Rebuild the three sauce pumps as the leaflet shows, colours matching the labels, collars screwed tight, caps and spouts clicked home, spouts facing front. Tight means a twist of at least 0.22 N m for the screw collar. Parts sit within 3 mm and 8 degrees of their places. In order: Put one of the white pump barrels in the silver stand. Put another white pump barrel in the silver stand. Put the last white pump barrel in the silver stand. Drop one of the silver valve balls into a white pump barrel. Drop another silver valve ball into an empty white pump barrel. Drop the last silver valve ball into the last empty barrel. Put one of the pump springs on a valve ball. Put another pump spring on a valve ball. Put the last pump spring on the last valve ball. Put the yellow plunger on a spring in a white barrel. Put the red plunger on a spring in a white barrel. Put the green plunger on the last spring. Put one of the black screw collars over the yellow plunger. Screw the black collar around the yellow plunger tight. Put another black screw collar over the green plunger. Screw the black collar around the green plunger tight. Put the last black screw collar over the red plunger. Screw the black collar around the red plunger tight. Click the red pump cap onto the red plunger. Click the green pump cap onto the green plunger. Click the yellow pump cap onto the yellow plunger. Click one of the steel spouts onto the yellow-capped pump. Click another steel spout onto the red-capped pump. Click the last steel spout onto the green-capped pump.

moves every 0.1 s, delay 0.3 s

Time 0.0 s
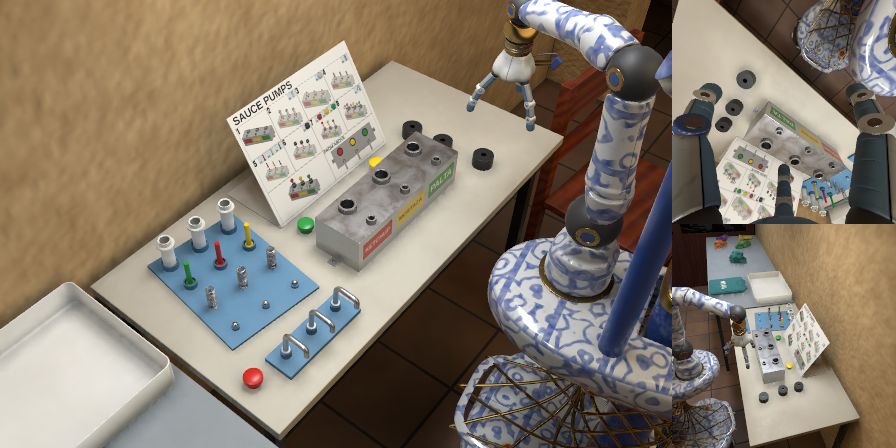C546 R593767600500600499450499414142t500418647i571541647m429541647e627693527

hold
R500498500
R500492500e500492500
R500483500e500483500
R500477500e500478500
R500474500e500478500
R500474500e500478500
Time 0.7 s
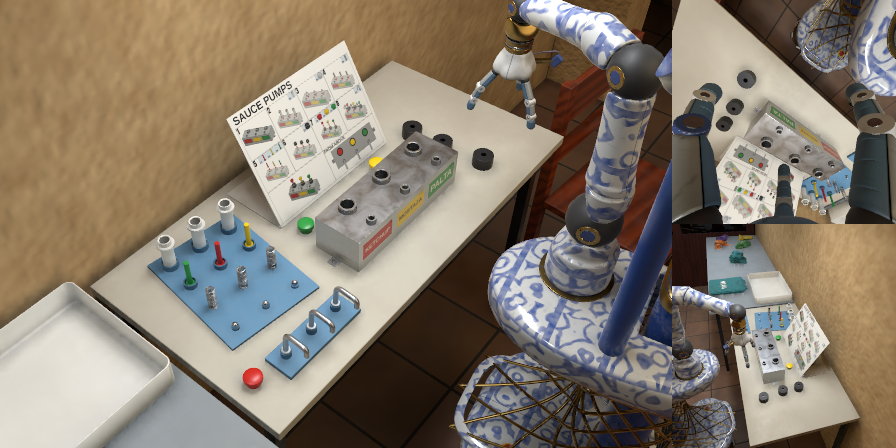C546 R593763601500600499450500414142t500418647i571541647m429541647e627690527

R500476500e500478500
R500479500e500478500
R500479500e500478500
R500478500e500478500
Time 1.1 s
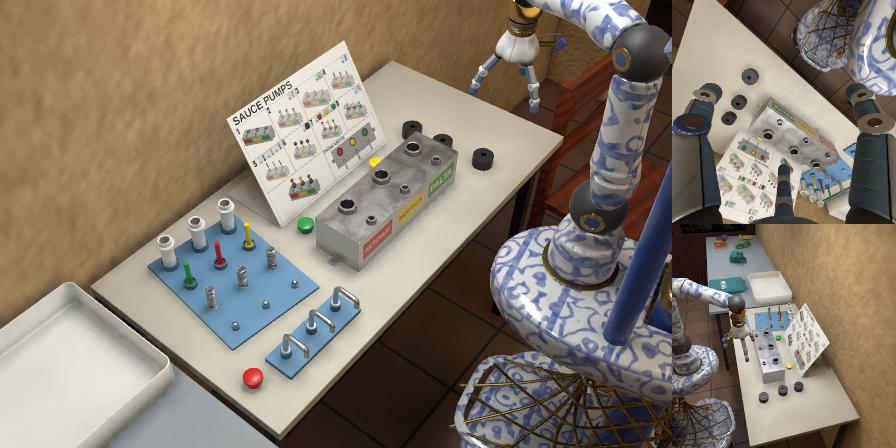C546 R593753601500600499450500414142t500418647i571541647m429541647e627681527

R500479500e500478500
R500484500e499478500
R500492500e499486501
hold
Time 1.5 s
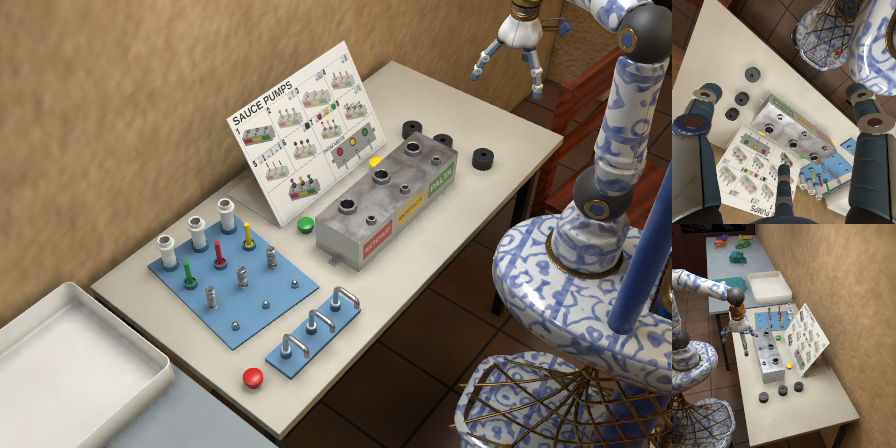C546 R593744601500600499450500414142t500418647i571541647m429541647e627672527

hold
hold
hold
hold
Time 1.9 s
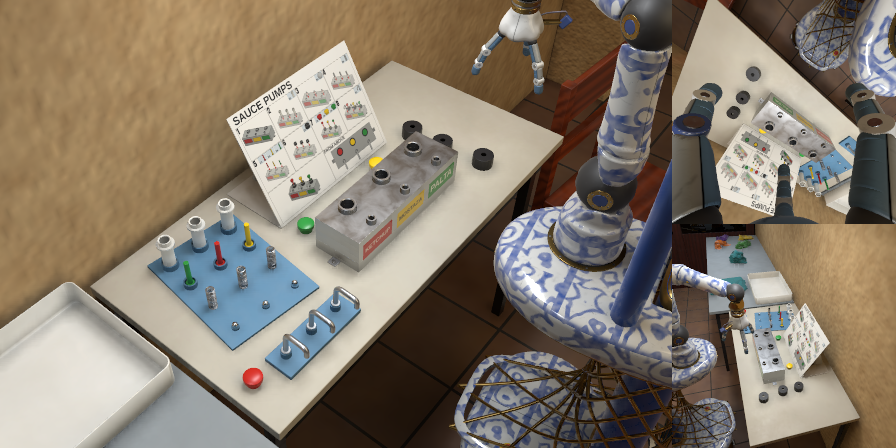C546 R593742600500600499450499414142t500418647i571541647m429541647e627668527

B503503502
B508508507
B516516513
B523523519
B530529524
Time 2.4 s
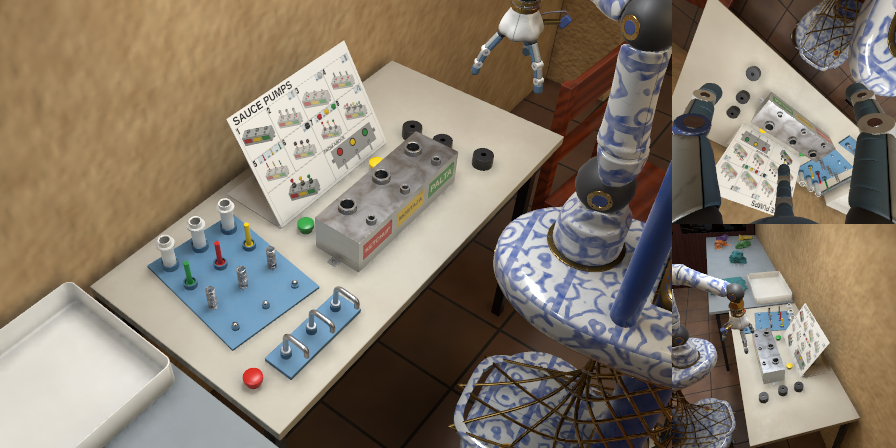C546 R591742600500600499450499413142t500418647i571541647m429541647e625668527

B535535529
B539540533
B542544536
B545546538
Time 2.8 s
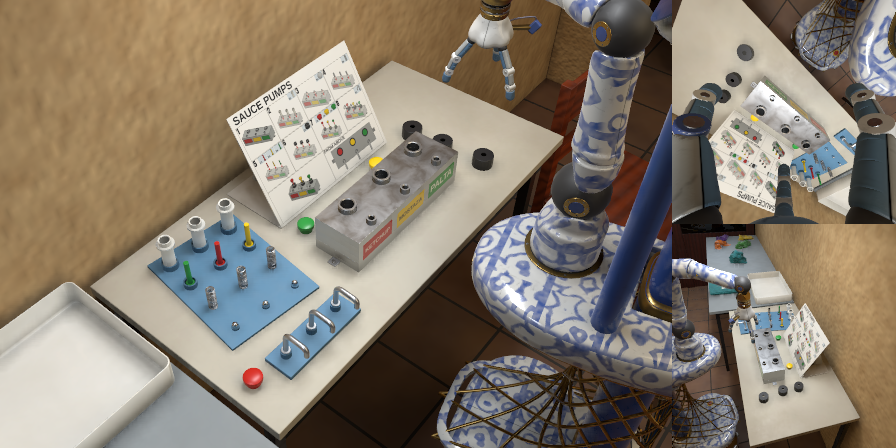C546 R569742592500600499456499410142t500418647i571541647m429541647e608668521

B546547539
B546548540
B544546538
B543545536
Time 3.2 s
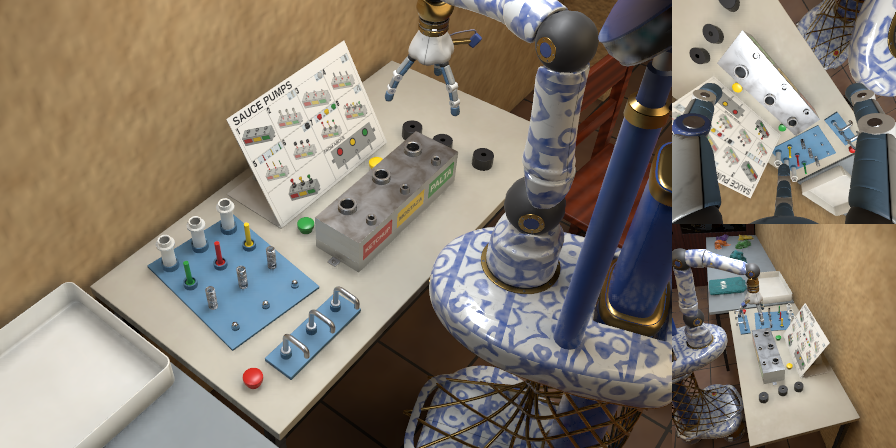C546 R536742576500600499466499406142t500418647i571541647m429541647e582668510

B540540533
B535535529
B530530525
B523524519
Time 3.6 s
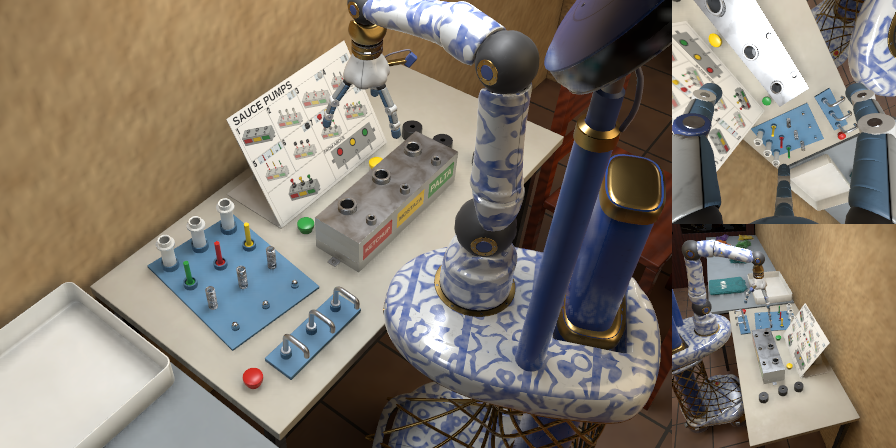C546 R505742557500600500476500403142t500418647i571541647m429541647e558668496

B517517514
B510509508
R501500501
hold
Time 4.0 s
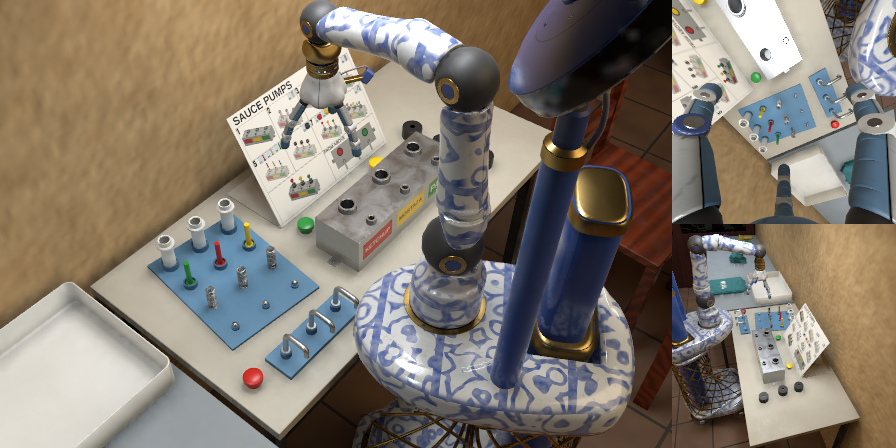C546 R488742544500600500482500402142t500418647i571541647m429541647e545668487

hold
hold
hold
hold
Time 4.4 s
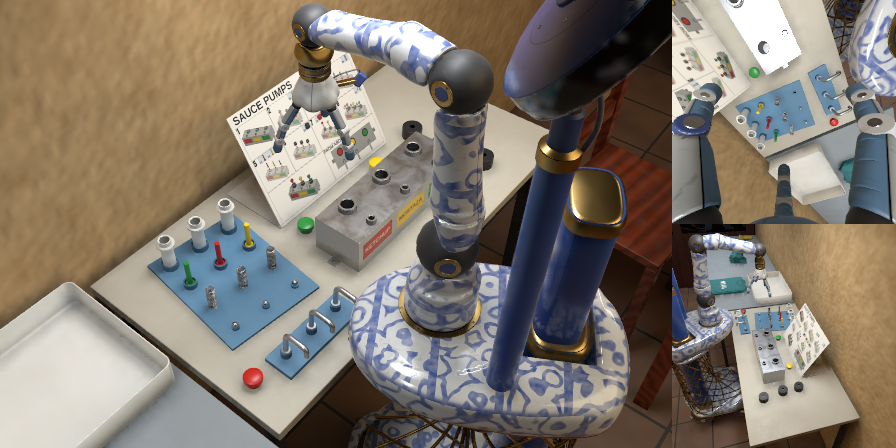C546 R488742544500600499483499401142t500418647i571541647m429541647e544668487

R487504500t500502500i498499500m502499500
R471509500t500508500i493496500m507496500
R458517500500501500500t500512500i490494500m510494500
R453524500t500511500i491495500m509495500
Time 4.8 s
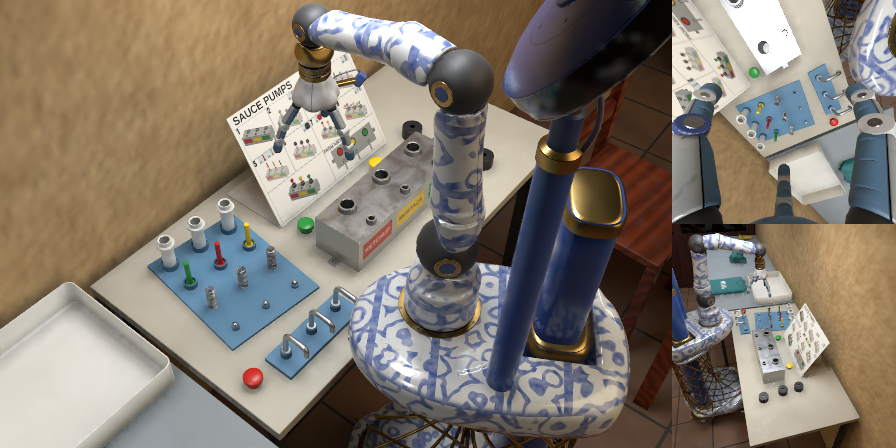C546 R486742544500600499483499402142t500419647i570541647m430541647e543668487

R450529500t500508500i491495500m509495500
R449531500t500506500i491495500m509495500
R450532500500501501500t500505500i491495500m509495500
R451532499t500505500i491495500m509495500
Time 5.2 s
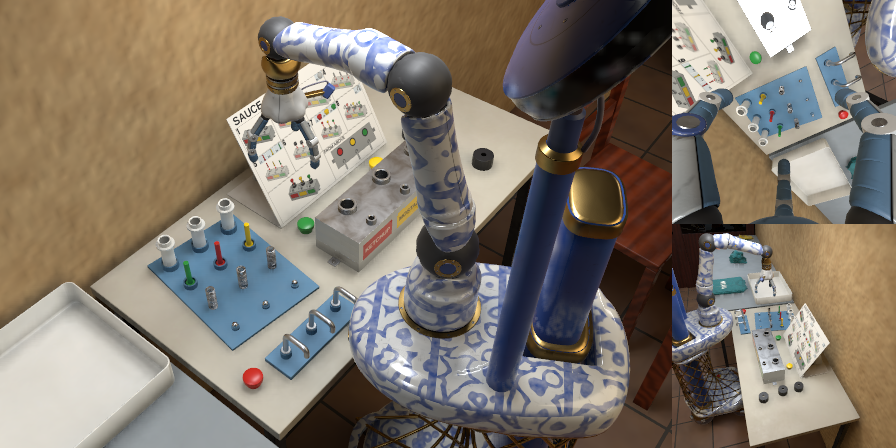C546 R467751543501600499482499402120t500432647i559534647m441534647e524671488

R451533499501501501500t500507500i491495500m509495500
R451534500501501501500t500508500i491494500m509494500
R451534500t500508500i490494500m510494500
R453534500500501501500t500508500i490494500m510494500e461532507
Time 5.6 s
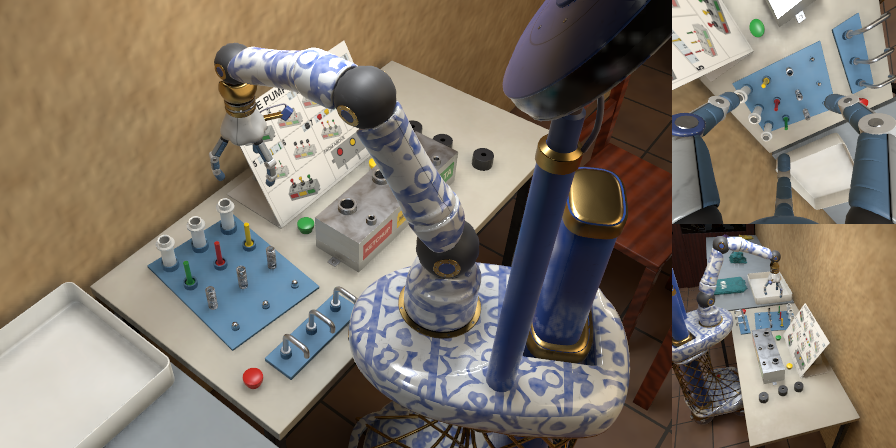C546 R447765543501600499481500402099t500439647i548528647m452528647e505680491

R453535500500501501500t500508500i490494500m510494500e462536507
R453535500t500508500i495497500m505498500
R454537500501501502500t500509500i495497500m505497500
R455538500500502502500t500512500
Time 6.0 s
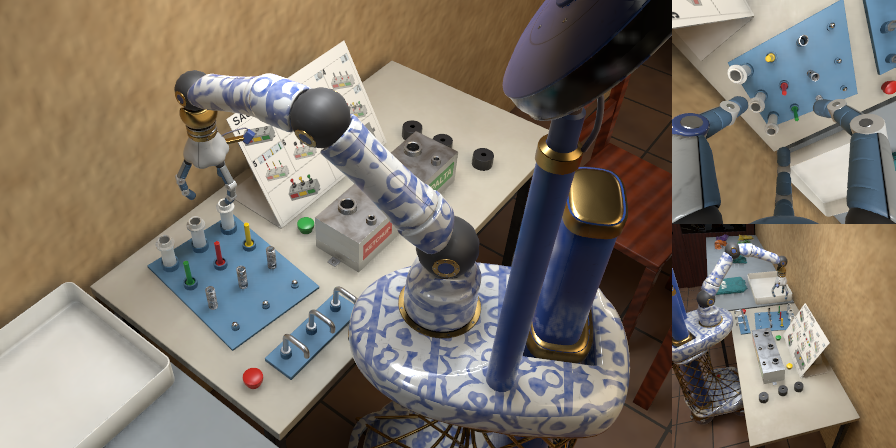C546 R427779543501600500480500402075t500449647i537521647m463521647e487694494

R457538500t500505499i492495498m508495498
R461539501500501501500t500520494i473485489m527485489
R471534501t500503500i500501500m500500499
R483526501t500500501i507504502m494504502
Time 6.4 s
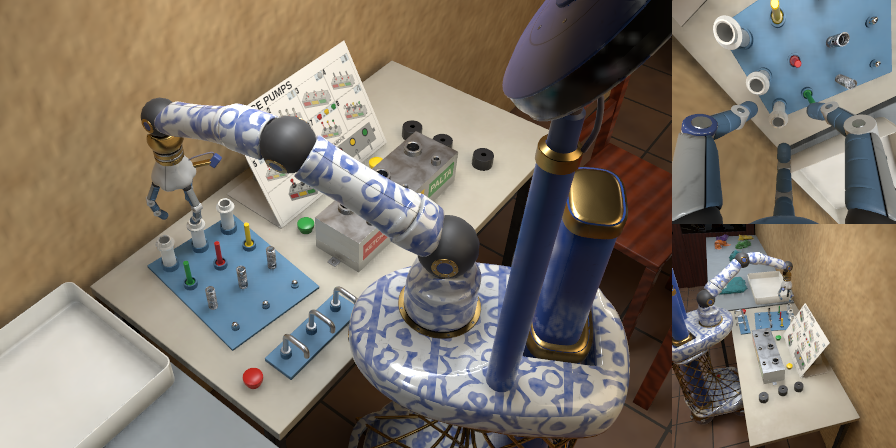C546 R409795543501600499478500402059t500461647i531518647m469518647e474713500

R492513500
R497504500
Ri502501500
hold
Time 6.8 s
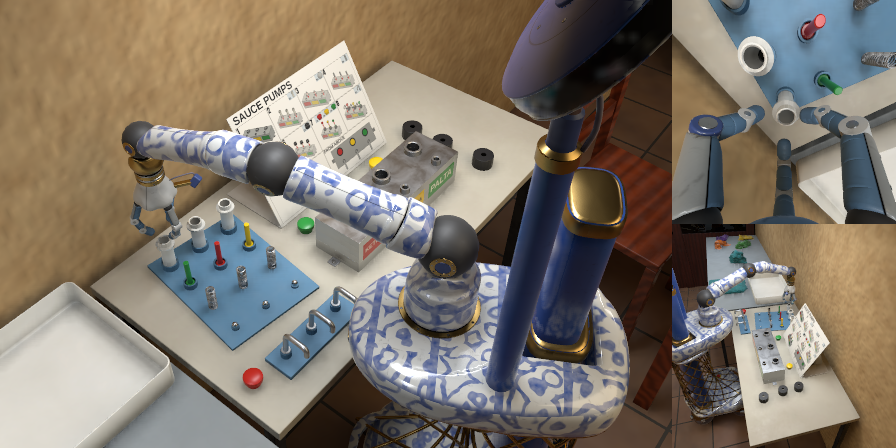C546 R400806543501600500478500403052t500465646i529517646m471517646e469727504

Rm499500500
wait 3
R500504498t500503500i498499500m503499500
R499508496t500505500i496498500m505498500
R499512496t500505500
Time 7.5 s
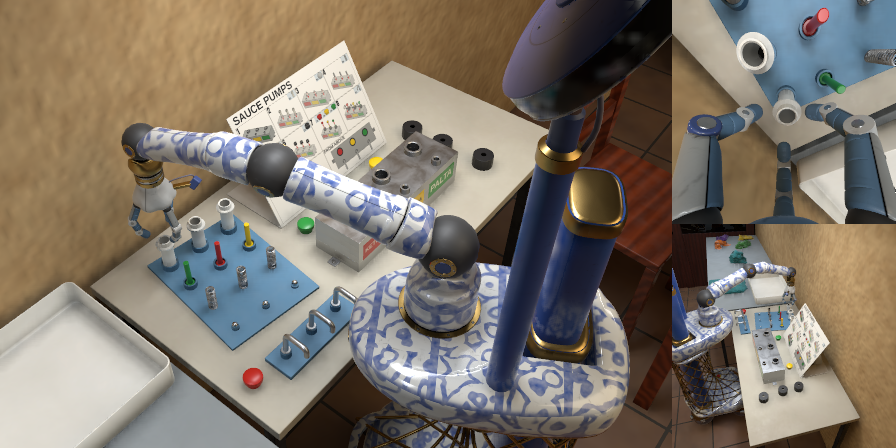C546 R400806543500600500478500403056t500464647i531518646m469518647e469727504

R499513498t500505500i496498500m504497500
R500511499t500505500i496498500m504497500
R500508500t500505500i496498500m504497500
R500504500t500505500i496498500m504497500
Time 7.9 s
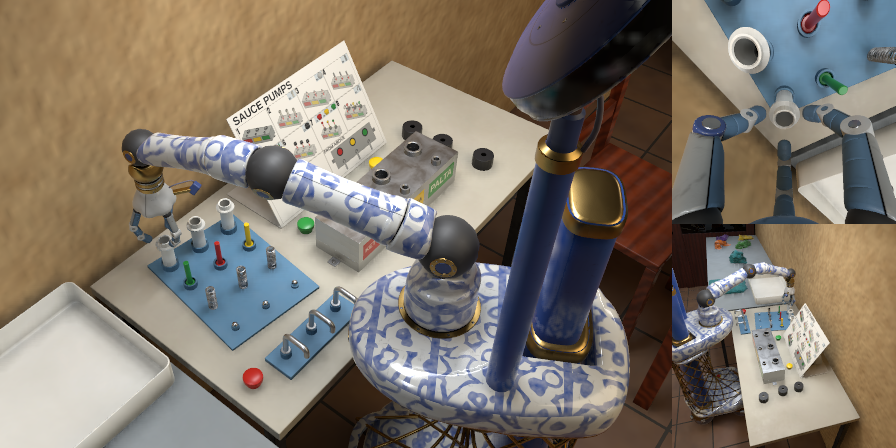C546 R400811541500600500478500403046t500469647i527516646m474516647e469728503

Rt500505500i496498500m504497500
Rt500505500i496498500m505498500
Rt500505500i496498500m505498500
Rt500505500i496498500m505498500
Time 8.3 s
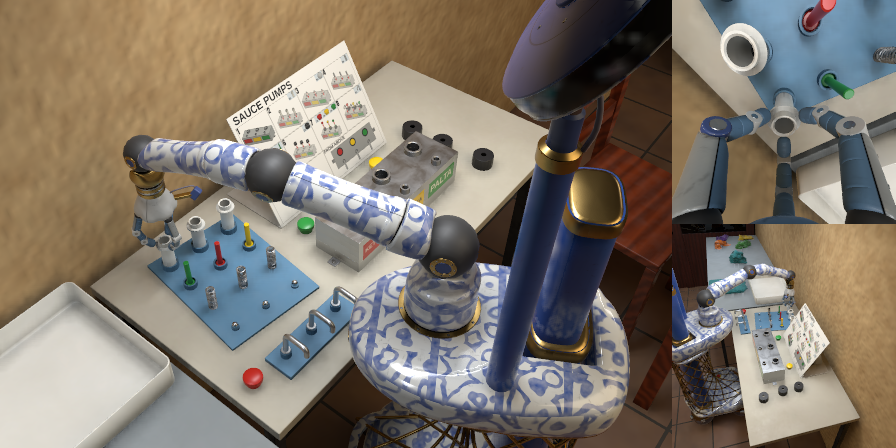C546 R400813541500600500478500403035t500476647i523513646m478512647e468729503

Rt500505500i496497500m505497500
Rt500502499i498499499m502498499
Rt500504497i494496497m507496496
Rt500505497i493496497m508495496
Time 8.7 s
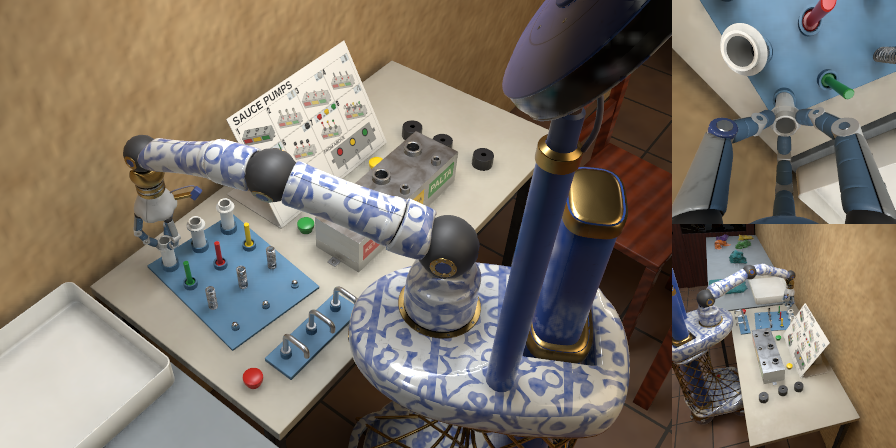C546 R400813541500600500478500403027t500480647i520512647m482511647e468729503

Rm507496496
R500498500
R500488500
R501477500m506497497
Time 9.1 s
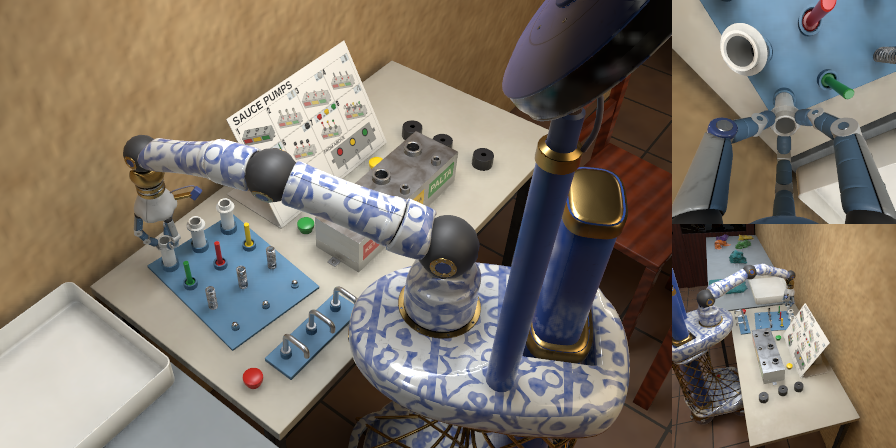C546 R400813541500600500478500403026t500480646i519511646m483510647e468729503

R506465501501501500500
R512458502500502500500e509471491
R523455504500502500500
R533458507500502500500
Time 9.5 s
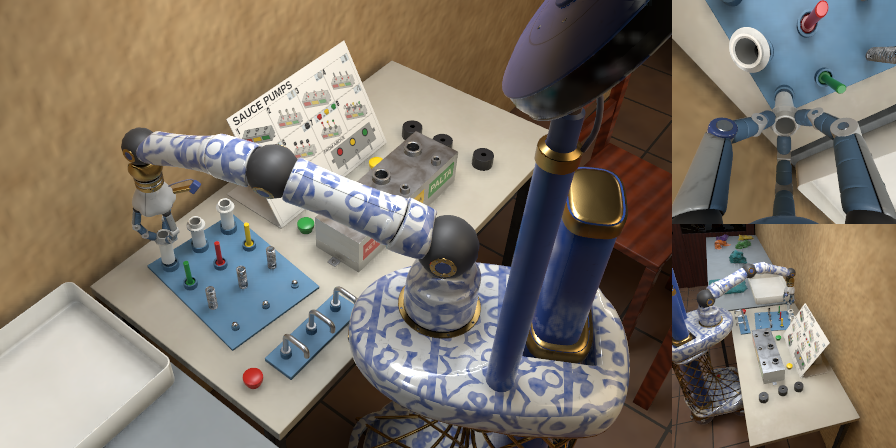C546 R400805542500600500477500403026t500480646i519511646m482510646e470724502

R542464508500502500500
R547469510500503499500
R550475511
R552480511500502499500
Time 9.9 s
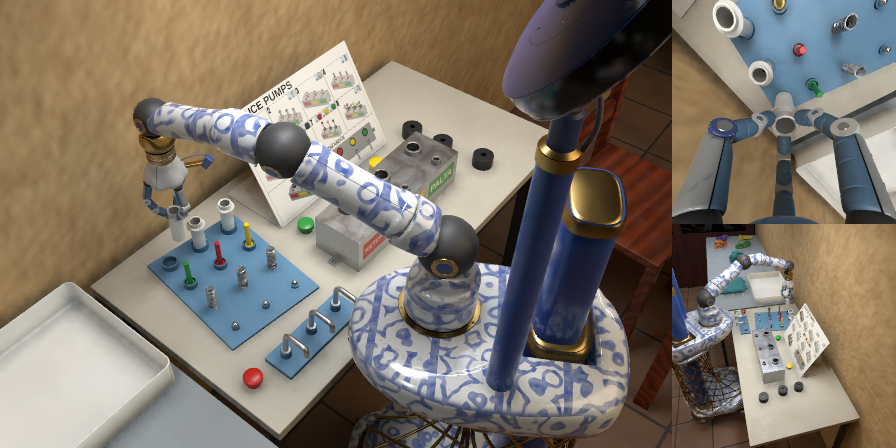C546 R413787544499600500474500403026t500480646i519511646m482510646e478706498

R554484512500502499500
R555486512500502499500
R555489512500502499500e529477496
R556491512500503499500e528479496
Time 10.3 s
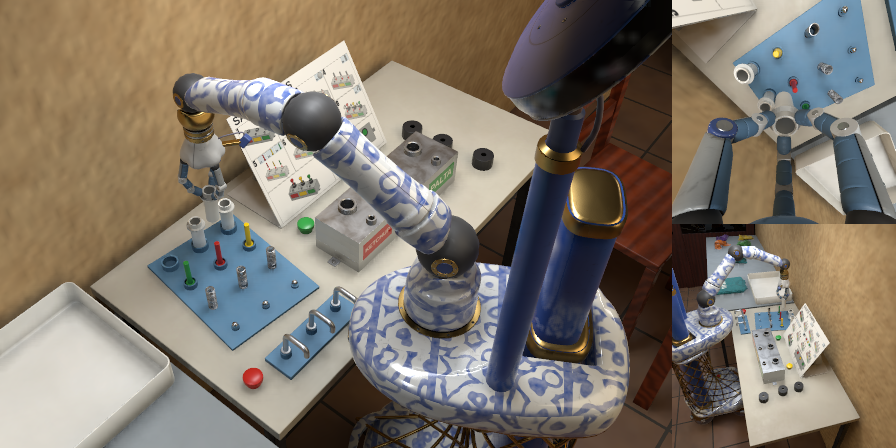C546 R434778549499600500471500404026t500480646i519511646m482510646e491690496

R555493512
R556495513500502499500
R556498513500502499500
R556500513500502499500
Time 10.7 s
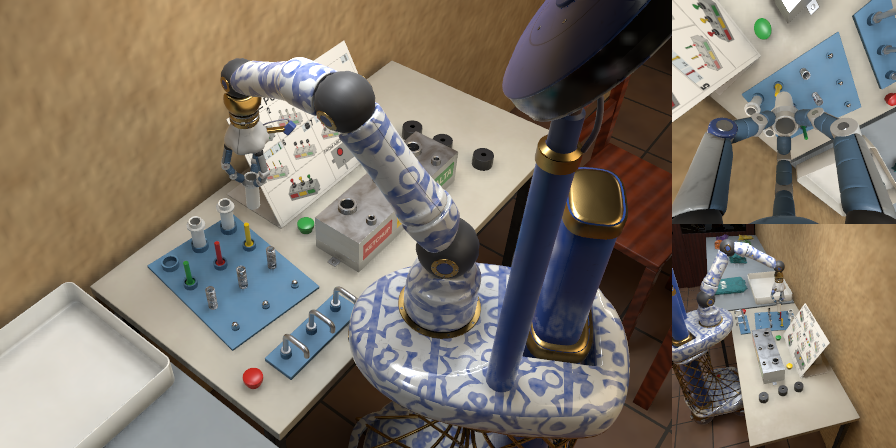C546 R457774554499600501468500405026t500480646i519511646m482510646e504680495

R556502512500502499500
R554504512500503499500
R553508512
R550511511500502499500
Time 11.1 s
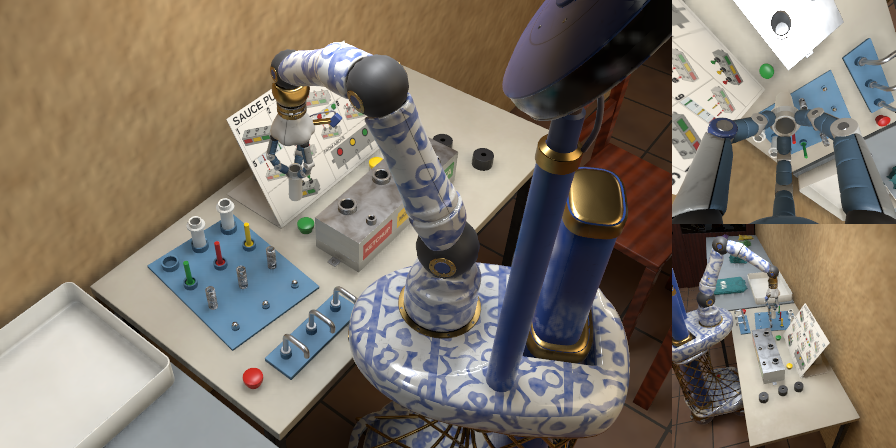C546 R480774559499600501465500406026t500480646i519511646m482510646e517675496

R537514508i494495497m506497498
R523515505500501499500
R509510503
R503504501
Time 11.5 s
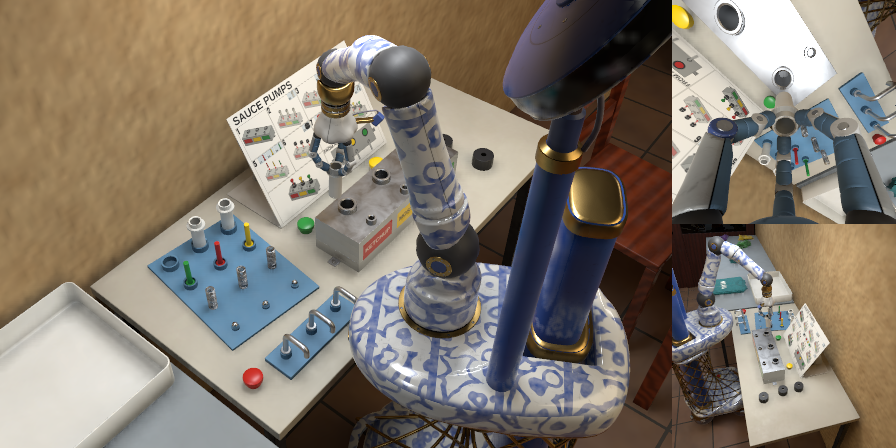C546 R500779564499600500462500407026t500480646i519511646m482510646e523673498

Rt500503499i496498498m504498499
hold
hold
Rm505498498
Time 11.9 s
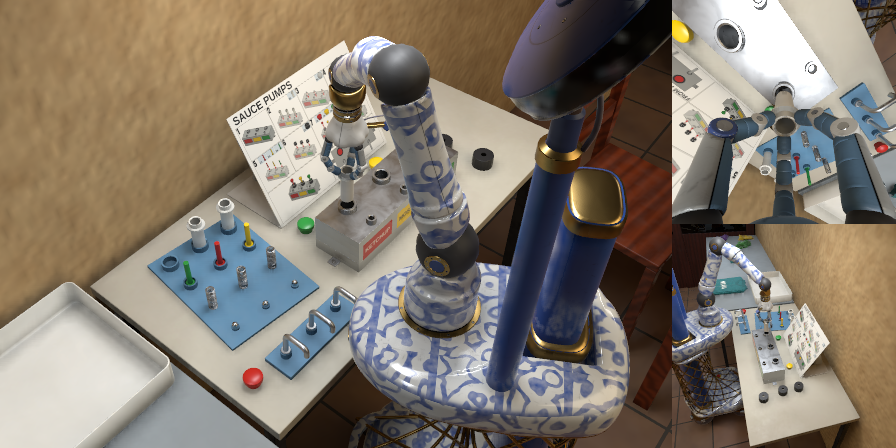C546 R502781564500600500462500408026t500480646i519511646m482510647e522674499

hold
hold
R500507501e492503502
R500515502
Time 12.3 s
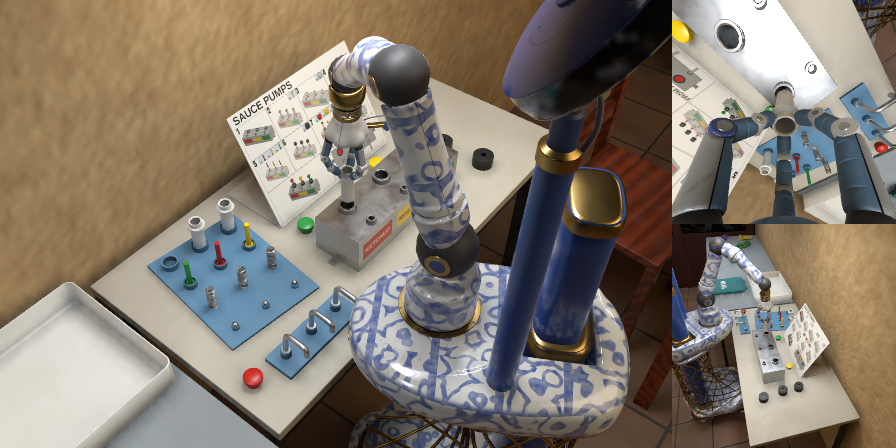C546 R502781564500600500462500408026t500480646i519511646m482510647e522674499

R500521502
R500524501
R500531500
R500536500t500504499i495497498
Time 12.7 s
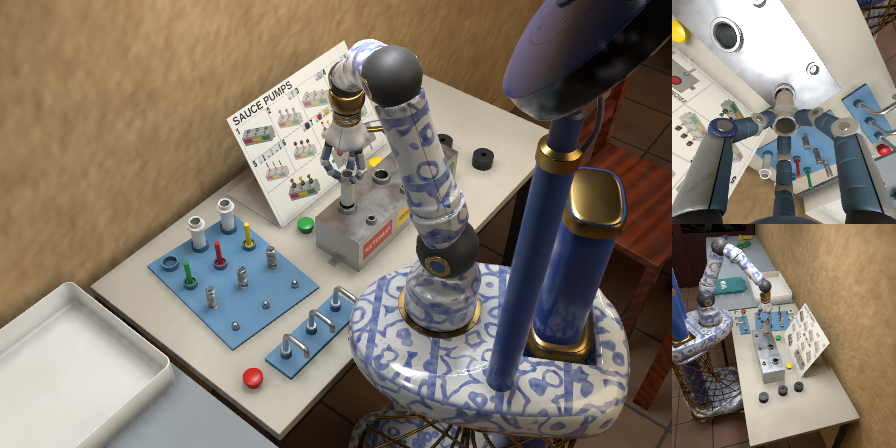C546 R502787565500600500462500408026t500480646i519511646m482510647e518675501

R500534500i494496497m506497497
R501527500500500501500t500505498i493496497
R501515500
R500505500
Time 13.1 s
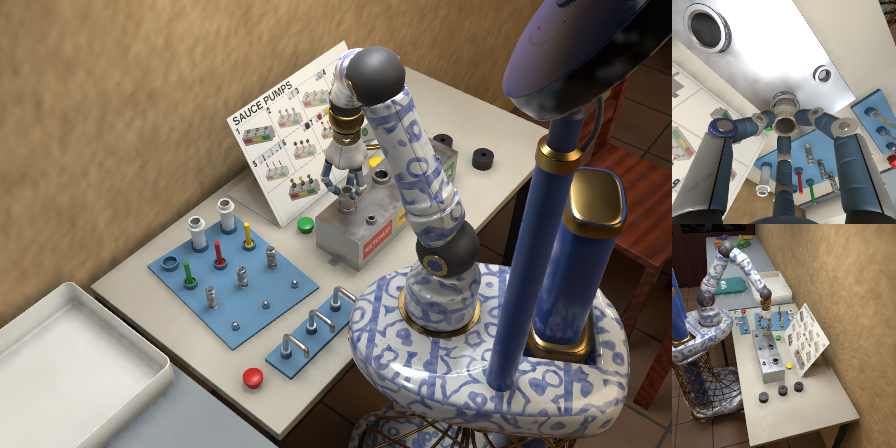C546 R502801565500600500462500408026t500480647i519511646m482510647e512680508

hold
hold
Rt500502499i497498499m503498499
R499500500500499500500t500501500i499500500m500500501
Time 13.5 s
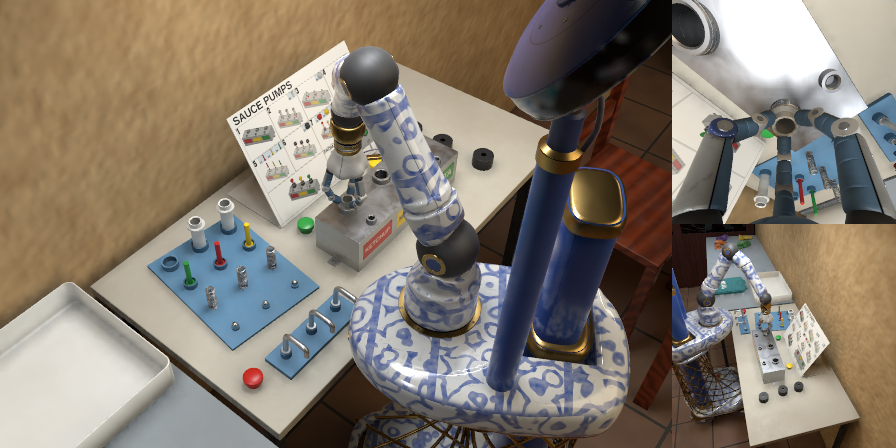C546 R503804565499600500462500408026t500480646i519511646m482510646e511682510

Rt500499500i501501500m499501500
Rt500498500i501501500m498501500
R500499500t500498500i502501500m498502500
R500496500t500497500i503502500m497502500
R498487500500501500500t500491500i508505500m492505500
R494478499t500487500i511506500m489506500
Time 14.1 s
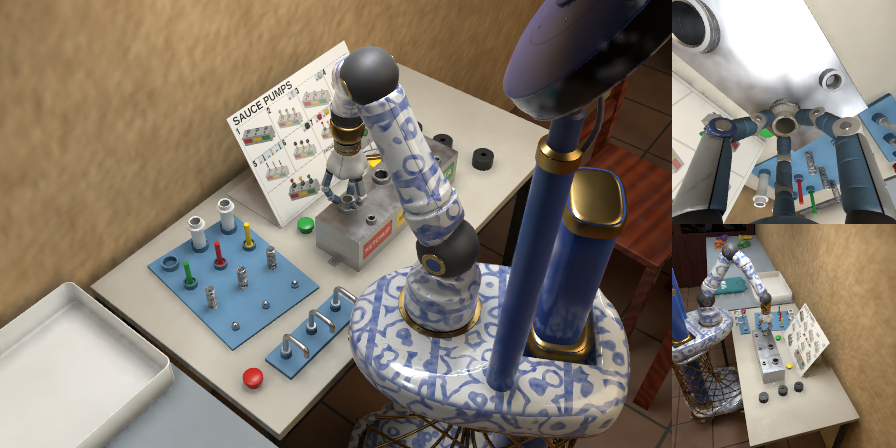C546 R502804565499600500462500407029t500478647i521512646m481511646e511682510

R477478497500502500500t500489500i508505501e496497484
R459486496i504502501
R446493495500502499500
R443496495500503500500
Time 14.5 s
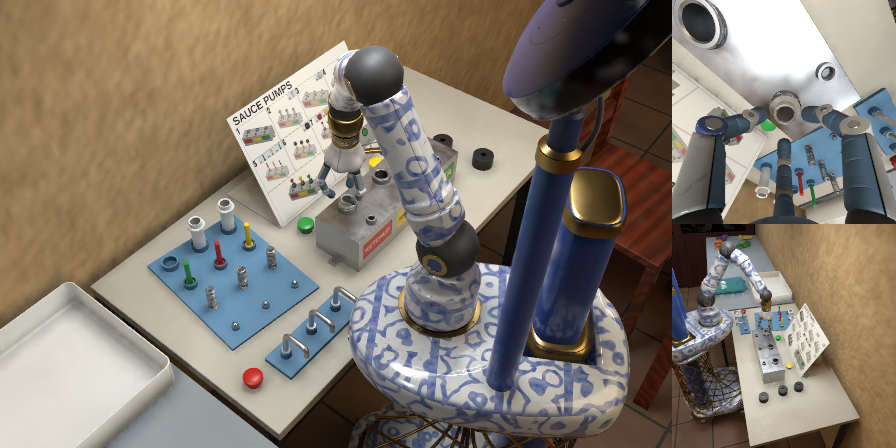C546 R499797565499600500461500408052t500466647i530517646m472517646e512679505

R442498494500503500500
R441499494499502500500e472516495
R441501494500502501500e471519496
R441502494500503501500e472521497
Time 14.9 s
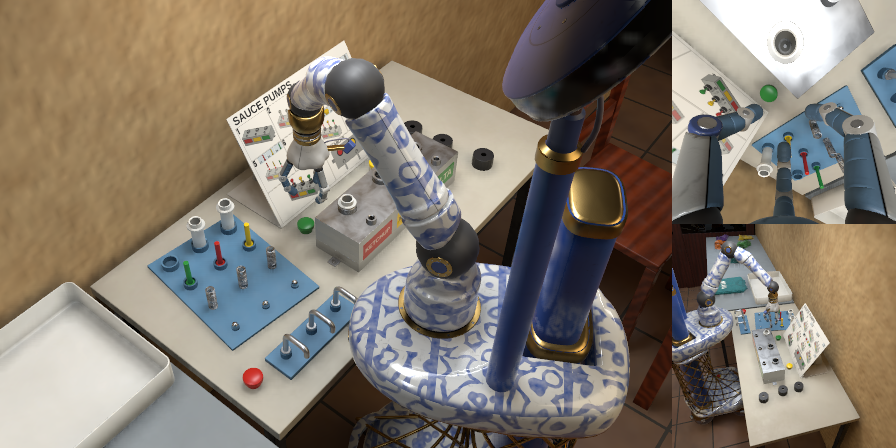C546 R475795562500600500458500409055t500464647i531518647m469518646e502684502

R442503494500503501500e473523499
R442505495500502501500e473526500
R442507495500502501500
R443508495500503501500
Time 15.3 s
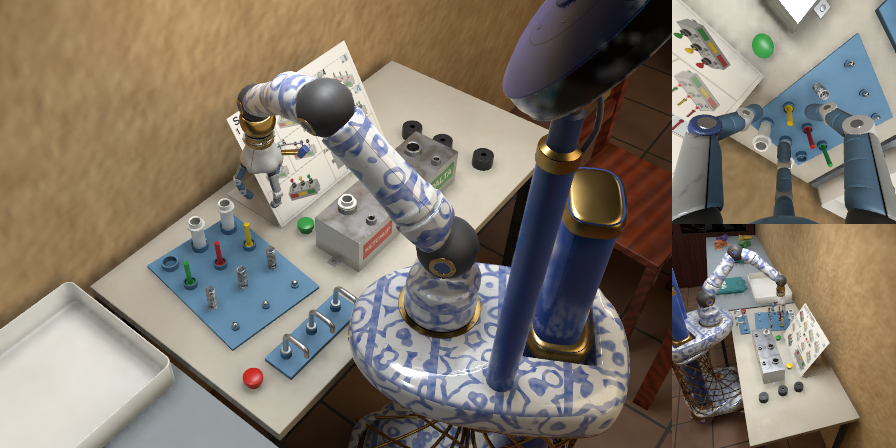C546 R451796560501600500454500411055t500464647i531518647m469518646e490693501

R444512495500503501500
R448515495500502501500
R461518497
R477517499501501501500
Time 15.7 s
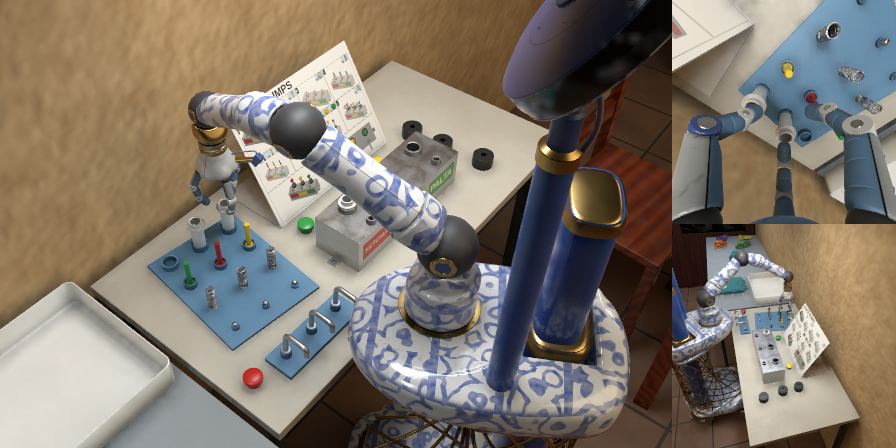C546 R427799557501600500451500413055t500464647i531518647m469518646e479707502

R490511501
hold
hold
hold
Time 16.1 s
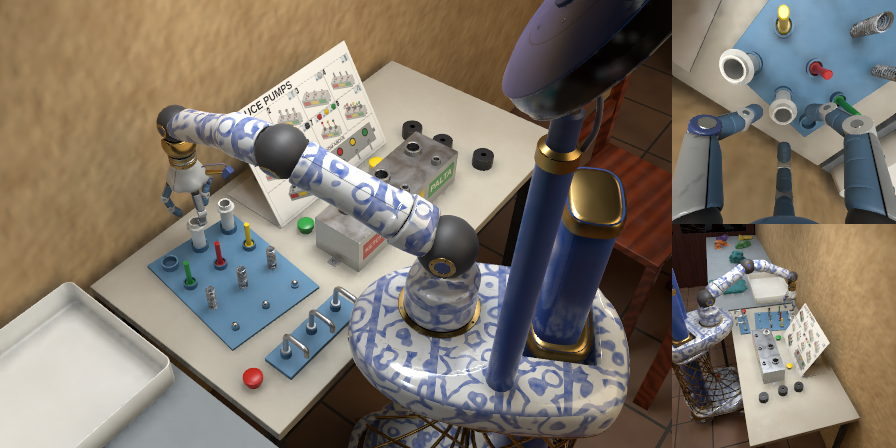C546 R415806556501600500450501413055t500464647i531518647m469518646e473718505

hold
R500504500t500503500i497498500m502499500
R500508501t500505500i495497500m504498500
R500513501t500505500
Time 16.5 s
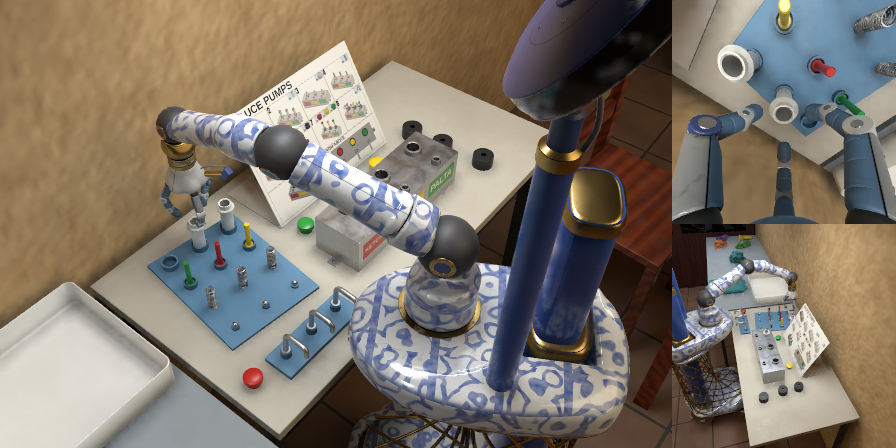C546 R415806556500600500450500413055t500464647i531518647m469518646e474718505

R500514501t500505500i495497500m504498500
R500512500t500505500i495497500m504498500
R500508500t500505500i495497500m504498500
R500504500t500505500i495497500m504498500
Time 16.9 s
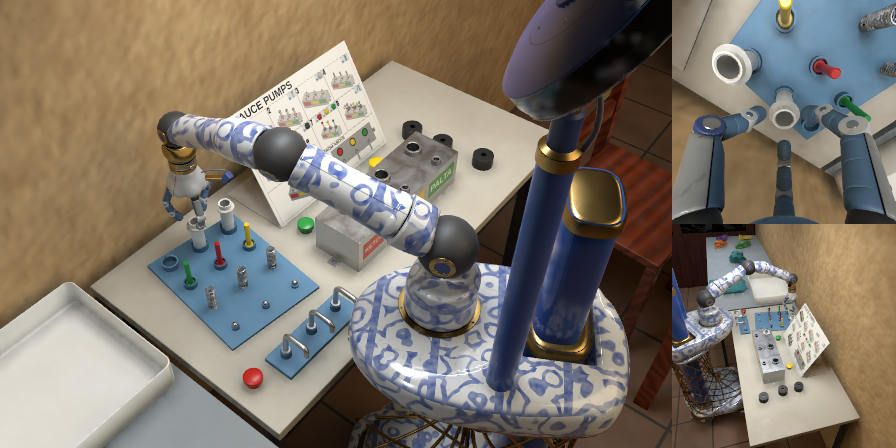C546 R415811556500600500450500413045t500470647i526515647m473516646e473720506

Rt500505500i495497500m504497500
R500500500t500505500i495497500m504497500
Rt500505500i495497500m504497500
Rt500505500i495497500m504498500
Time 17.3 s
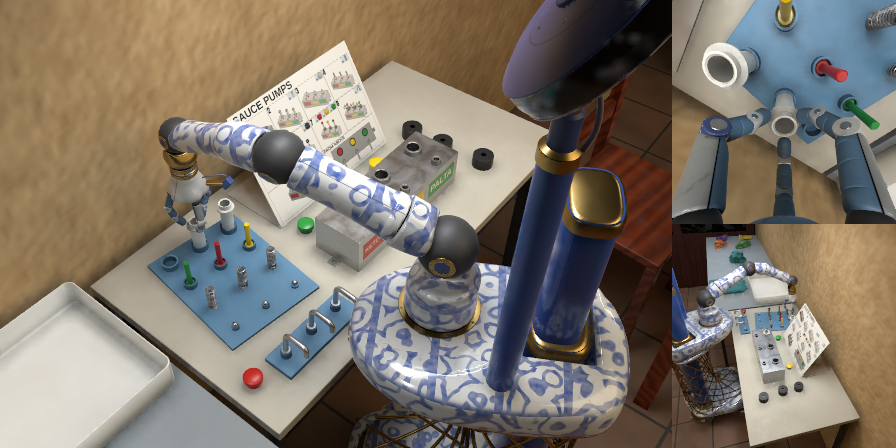C546 R415813556500600500450500413033t500476647i520512647m478513646e472721506

Rt500501500i499500499m501499500
Rt500503498i494497497m504498498
Rt500506497i491495495m507496496
Rt500505497i492495496m506496497
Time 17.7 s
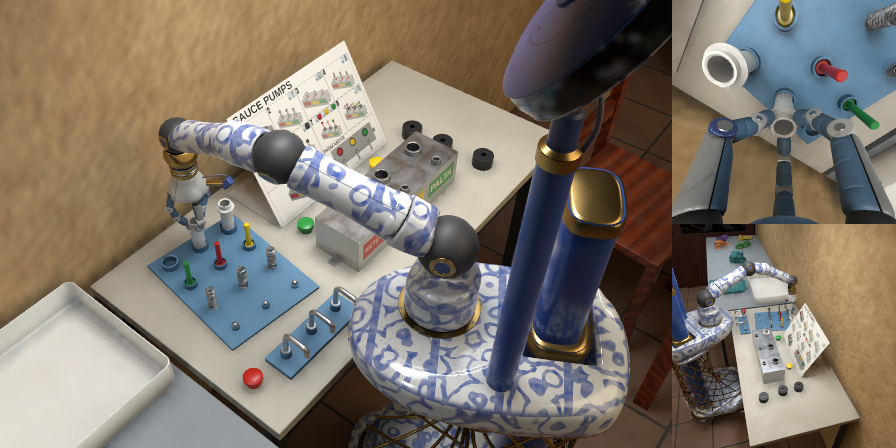C546 R415813556500600500450500413027t500479647i518510648m480512647e472721506

Rt500504498i494496497m504498498
R500498500
R500489500t500504499i493496497
R501477501e503490496
R505466502500501500500m505497499e506483495
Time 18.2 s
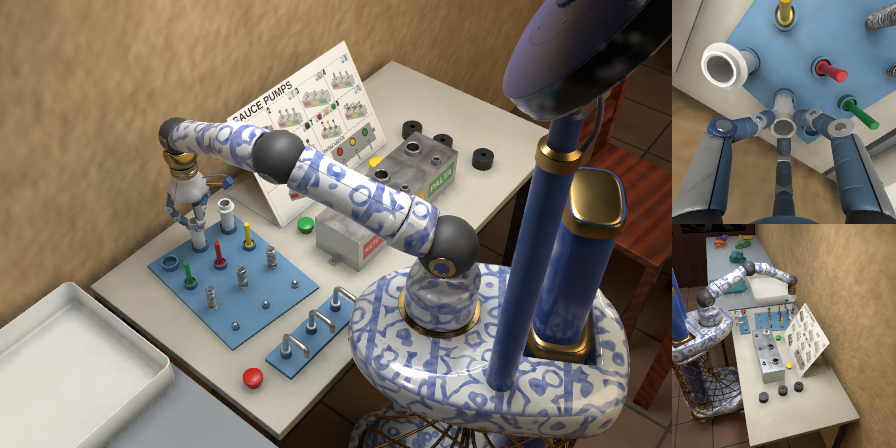C546 R415813556500600500450500413026t500480646i518510647m480511646e472721506

R511460503e510477495
R521457506499502500500m505497498e515471496
R532459509
R540465512500502500500
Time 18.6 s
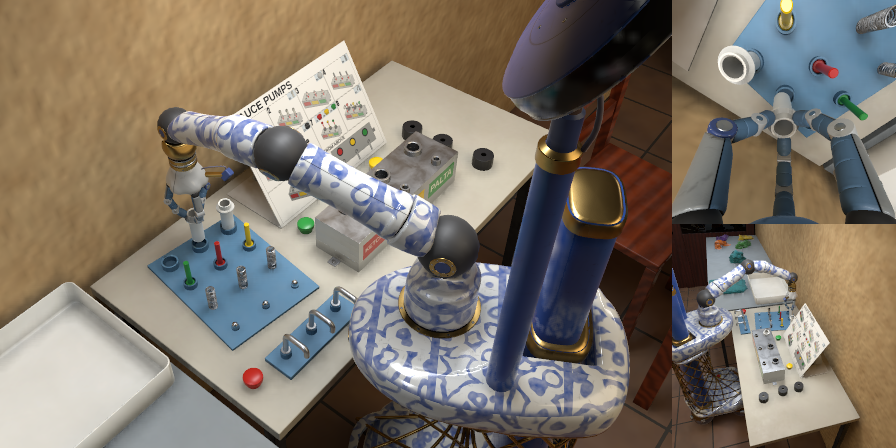C546 R416803557500600500449500414025t500480646i517510647m480511646e475714504

R544471513t500505498i494496497m506497498
R547476514500502499500i493496497
R550479515
R551483515500502499500m506496497
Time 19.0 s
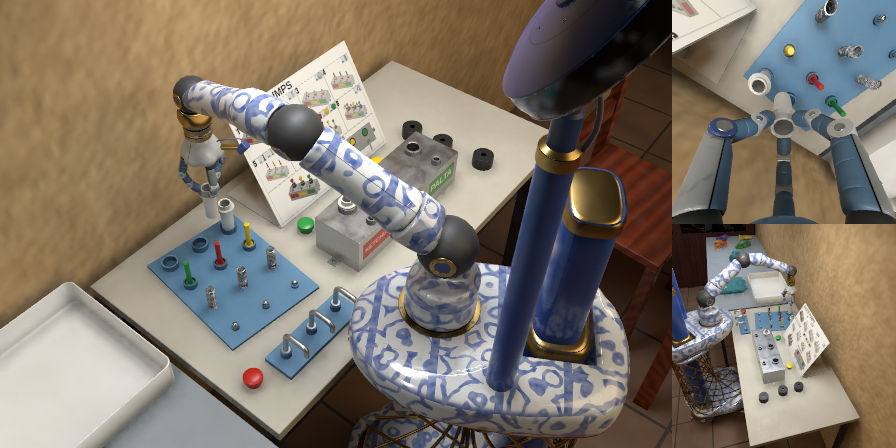C546 R430787561499600500447500415025t500480647i517510647m481511646e484700503

R552486515e523480500
R552488515500502499500e522483500
R553490516e522485502
R553492516500502499500e521486504
